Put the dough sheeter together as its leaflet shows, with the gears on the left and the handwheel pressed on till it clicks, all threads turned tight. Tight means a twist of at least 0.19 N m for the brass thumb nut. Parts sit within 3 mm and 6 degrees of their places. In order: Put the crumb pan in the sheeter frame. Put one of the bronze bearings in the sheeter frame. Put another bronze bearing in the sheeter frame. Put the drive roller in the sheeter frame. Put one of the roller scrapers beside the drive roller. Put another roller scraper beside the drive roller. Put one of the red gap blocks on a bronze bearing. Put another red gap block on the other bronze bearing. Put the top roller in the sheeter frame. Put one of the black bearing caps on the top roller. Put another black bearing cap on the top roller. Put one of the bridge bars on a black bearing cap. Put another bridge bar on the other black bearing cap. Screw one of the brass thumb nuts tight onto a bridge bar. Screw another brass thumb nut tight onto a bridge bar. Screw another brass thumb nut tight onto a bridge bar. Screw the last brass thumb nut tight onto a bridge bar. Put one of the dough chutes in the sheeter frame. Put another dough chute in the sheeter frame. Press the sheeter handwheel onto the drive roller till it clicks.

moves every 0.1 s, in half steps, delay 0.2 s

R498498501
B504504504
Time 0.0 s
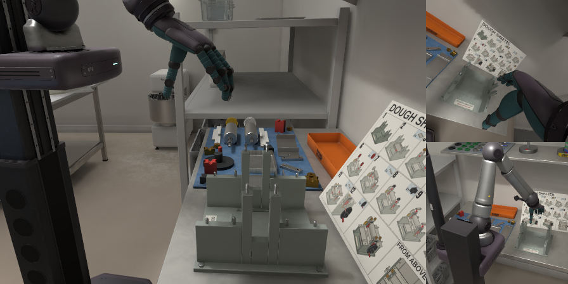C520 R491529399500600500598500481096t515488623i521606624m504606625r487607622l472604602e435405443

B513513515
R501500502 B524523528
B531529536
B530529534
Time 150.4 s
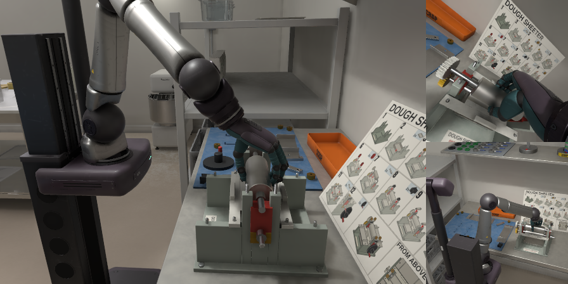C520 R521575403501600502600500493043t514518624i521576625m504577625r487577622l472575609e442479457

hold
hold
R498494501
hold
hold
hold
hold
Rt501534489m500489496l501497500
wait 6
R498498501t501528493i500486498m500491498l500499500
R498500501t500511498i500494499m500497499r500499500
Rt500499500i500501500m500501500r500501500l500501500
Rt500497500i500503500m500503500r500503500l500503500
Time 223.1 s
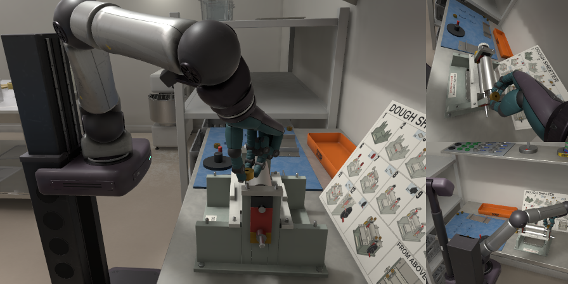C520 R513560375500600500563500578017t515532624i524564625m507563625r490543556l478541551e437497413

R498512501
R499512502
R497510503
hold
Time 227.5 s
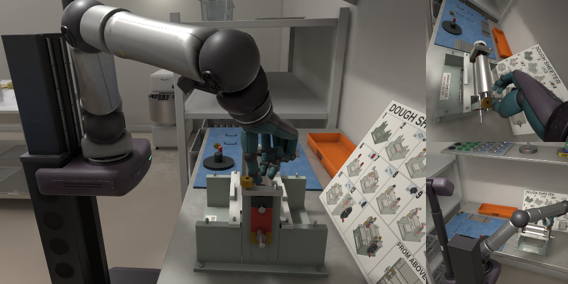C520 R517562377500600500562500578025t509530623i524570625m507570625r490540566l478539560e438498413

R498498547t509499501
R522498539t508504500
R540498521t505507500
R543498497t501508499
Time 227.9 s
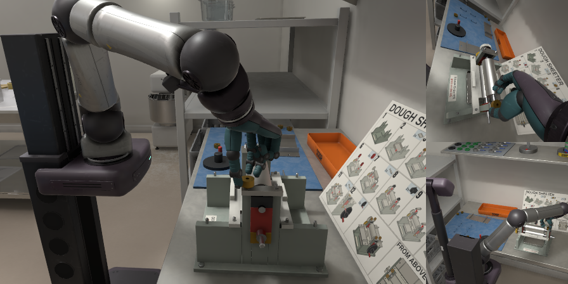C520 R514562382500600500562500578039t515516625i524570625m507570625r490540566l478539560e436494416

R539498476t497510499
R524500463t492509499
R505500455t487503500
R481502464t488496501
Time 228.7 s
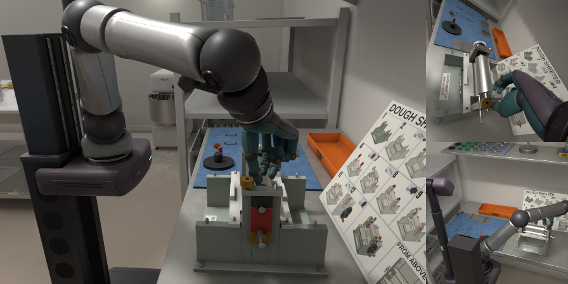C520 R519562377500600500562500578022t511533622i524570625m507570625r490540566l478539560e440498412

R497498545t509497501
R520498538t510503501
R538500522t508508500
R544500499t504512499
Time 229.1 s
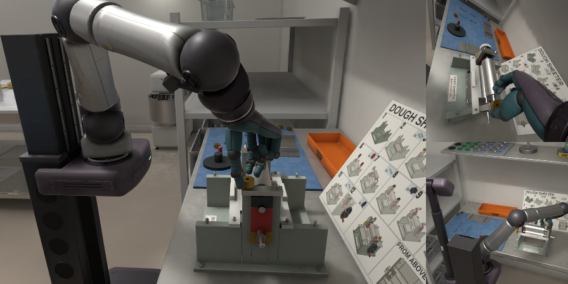C520 R513562382500600500562500578042t511513625i524570625m507570625r490540566l478539560e436494416

R541500477t498514499
R528500462t493513498
R511500453t486511499
R490500453t479506499
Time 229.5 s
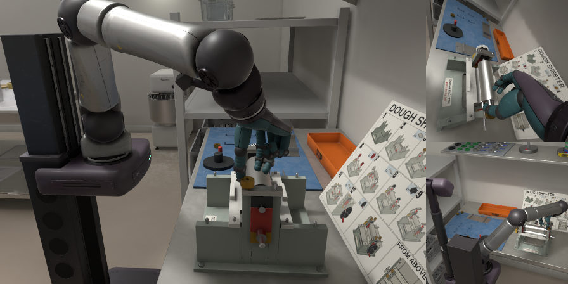C520 R519562382499600500563500578035t533520624i524570625m507570625r490540566l478539560e440497414

R465504461t481495501
R451504477t487488502
R458502494t493487503
R474500504t499489502
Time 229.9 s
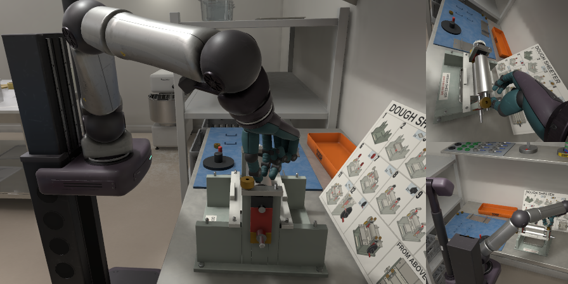C520 R518563376500600500562500578019t512536621i524570625m507570625r490540566l478539560e439499411

R489498505t505495501
Rt507499501
hold
R497498503t503501500
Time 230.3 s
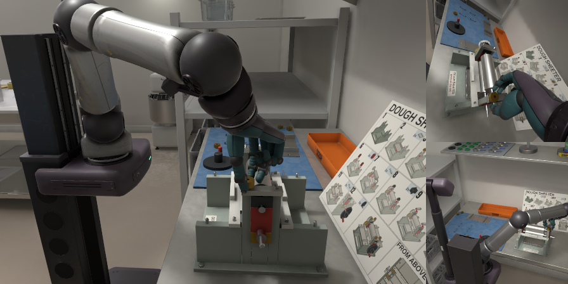C520 R513563375500600500562500578032t511523624i524570625m507570625r490540566l478539560e437498412

hold
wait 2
R502498506
R502500512
R498500528
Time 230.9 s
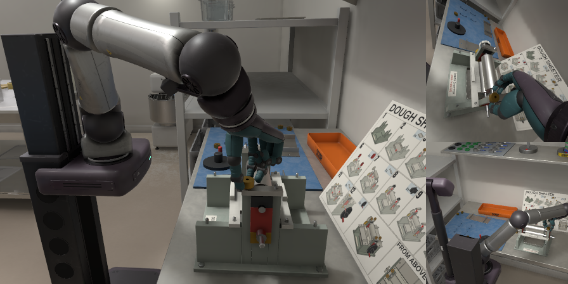C520 R513563375500600500562500578031t515524624i524570625m507570625r490540566l478539560e437497412

R491498540
R498498549
R514498546
R532498530t500504500
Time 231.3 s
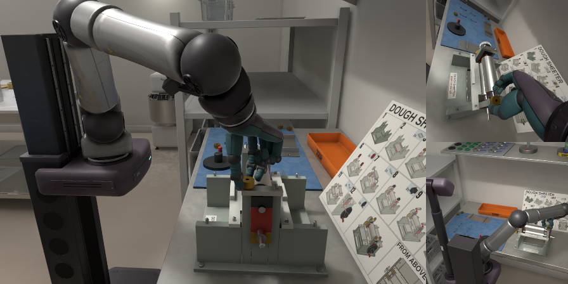C520 R513563379500600500562500578034t515521625i524570625m507570625r490540566l478539560e435495415

R545498509
R541500485t497504500
R532500467t493504499
R509500455t491500500
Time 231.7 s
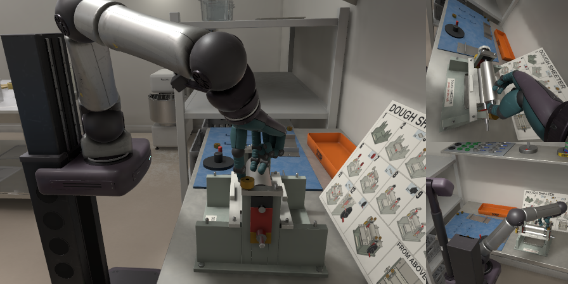C520 R518563384500600500562500578031t522524625i524570625m507570625r490540566l478539560e438495415

R487502456t493496500
R465500473t496494501
R455500495t499494500
R455498518t502494501
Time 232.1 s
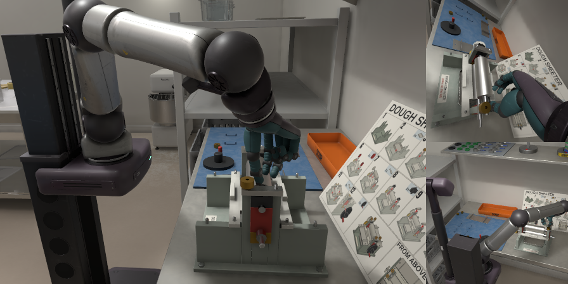C520 R520563378500600500562500578026t512529624i524570625m507570625r490540566l478539560e440499412

R465498536t505496501
R486498544t508500501
R510498545t508504500
R532498530t506507499
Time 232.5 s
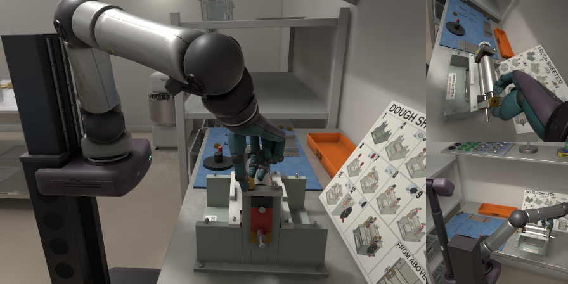C520 R513563380500600500562500578038t509517625i524570625m507570625r490540566l478539560e435495415

R543500510t502508499
R541500485t499508499
R531500465t495507499
R514500450t492502500
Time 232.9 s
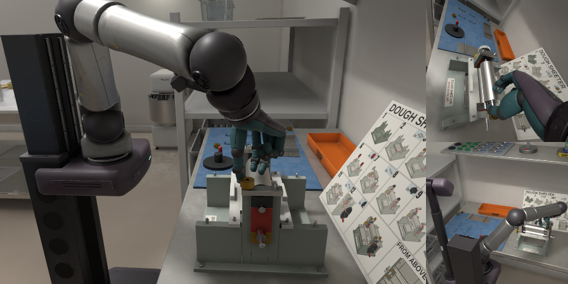C520 R518563384500600500562500578032t523523624i524570625m507570625r490540566l478539560e438495415

R494502445t490497501
R469504459t492493501
R451502477t496492501
R455500497t501496501
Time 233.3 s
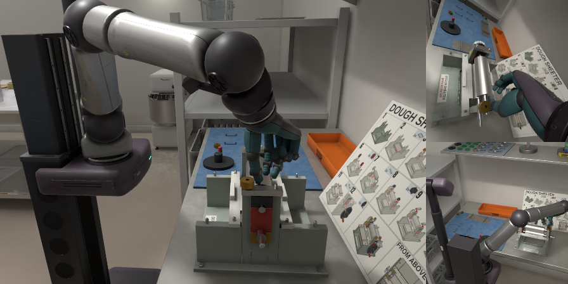C520 R521563378500600500562500578023t516532623i524570625m507570625r490540566l478539560e441499412

R468498506
R483498507
R491498505t501500500
hold
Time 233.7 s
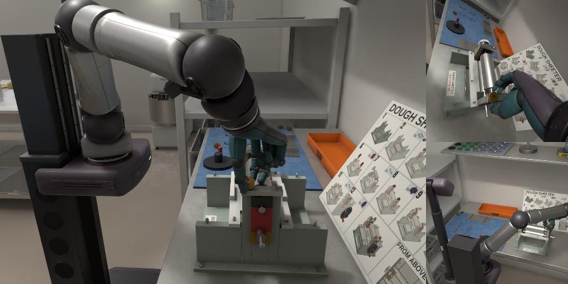C520 R514564375500600500562500578031t514524625i524570625m507570625r490540566l478539560e437498412

hold
hold
Rt501512500i499488500m500488500
R496500501
Rt500504499i499498499m500498499
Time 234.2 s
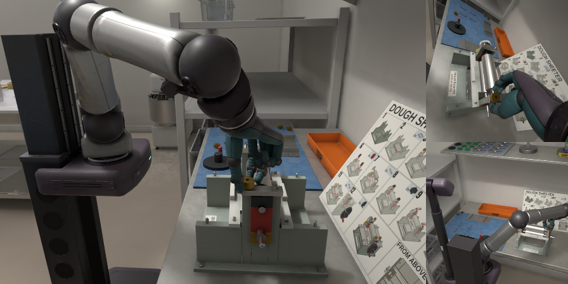C520 R513564376500600500562500578030t515524625i524570626m507569625r490540566l478539560e437497412

R497500503500506500500t501512496i499497498m499498497r500500498l501501498
R497500503500536500500t503523491i499492496m499492495r500500497
R497498503500570500500t504528488i498487495m499488494r500500497l501500497
R497496505500598500500t504526489r500500497l500500498
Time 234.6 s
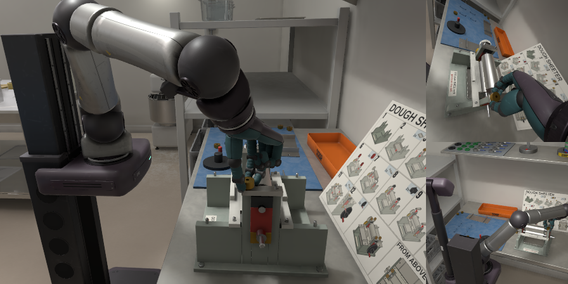C520 R513564375500600500566500575017t514531624i524563625m506563624r490540564l479540558e436497413

R499496504498608501500t506527490i498486496m500487495r500500497l500500498
R499496502498612501500t507527490i498487496r500500497l501500498
R499496502498614499500t508527489r500500497l501501498
R498498501498614499500t509528489i498489496m498486494l500501498
